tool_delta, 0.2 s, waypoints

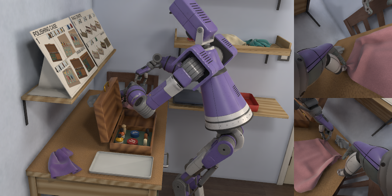R -15 724 1938, -13 99 -5, -94 -14 -32, 24, tips 15 20 124, 15 74 126, 6 44 74, -10 40 66. L -133 802 1756, -17 97 19, 63 26 -73, 0, tips 15 -41 123, 19 -54 124, 6 -45 63, -10 -43 56. Base. Camera 826, 2 39 92, 100 -5 0

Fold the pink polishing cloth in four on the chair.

R500500500500500500499t500500500i499499500m500500500r500500499 L502502484498501504500t503485494i500516493m500501501r500501501 B500500500
